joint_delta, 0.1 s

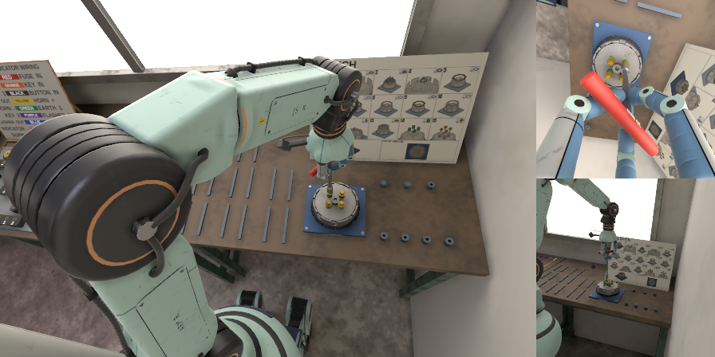R joints 29 6 109 6 56 -14, 361 -197 222, 1 0 -100, 96 -30 1, 5, tips 0 -9 146, 9 6 146, -9 6 146. Torso joints 236. Base. Camera 21 -212 810, 45 23 -87, 15 -97 -18

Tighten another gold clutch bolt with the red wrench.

R503500498502503216495t500509495i486494492m513492492 B500500500
